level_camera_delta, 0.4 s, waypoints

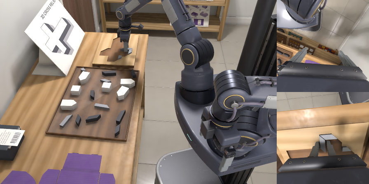R -80 899 1312, 0 100 0, -9 0 -100, 26. L 199 633 434, 0 100 0, 26 0 -97, 110. Base. Camera 930, -1 69 72, 100 1 0

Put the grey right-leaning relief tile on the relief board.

R489465472500504500503 L500500500 B500500500
